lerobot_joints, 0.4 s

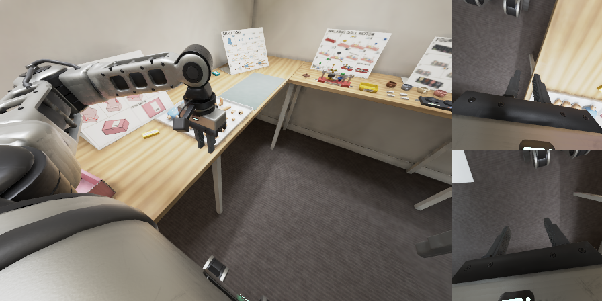R joints 80 68 -73 128 92 -99 60, 339 -255 949, 0 0 -100, 0 100 0, 69. L joints 81 68 -73 128 92 -99 59, 342 255 950, 0 0 -100, 0 100 0, 26. Torso joints 376. Base. Head 32 46. Camera 108 43 1251, 59 37 -72, 53 -85 0
{"right_j1.pos": 80.3, "right_j2.pos": 68.1, "right_j3.pos": -72.8, "right_j4.pos": 128.2, "right_j5.pos": 92.2, "right_j6.pos": -98.6, "right_j7.pos": 59.9, "right_grip.pos": 63, "left_j1.pos": 80.6, "left_j2.pos": 67.6, "left_j3.pos": -73.0, "left_j4.pos": 127.6, "left_j5.pos": 92.1, "left_j6.pos": -98.7, "left_j7.pos": 59.4, "left_grip.pos": 23, "t1.pos": 376.2, "forward.pos": 0.0, "left.pos": 0.0, "turn_left.pos": 0.0, "pan.pos": 32.0, "tilt.pos": 45.8}

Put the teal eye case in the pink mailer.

{"right_j1.pos": 80.3, "right_j2.pos": 67.9, "right_j3.pos": -72.8, "right_j4.pos": 128.2, "right_j5.pos": 92.2, "right_j6.pos": -98.8, "right_j7.pos": 60.1, "right_grip.pos": 63, "left_j1.pos": 80.6, "left_j2.pos": 68.0, "left_j3.pos": -72.9, "left_j4.pos": 127.9, "left_j5.pos": 92.2, "left_j6.pos": -98.7, "left_j7.pos": 59.8, "left_grip.pos": 23, "t1.pos": 376.2, "forward.pos": -4.6, "left.pos": 0.1, "turn_left.pos": -3.8, "pan.pos": 31.9, "tilt.pos": 45.8}
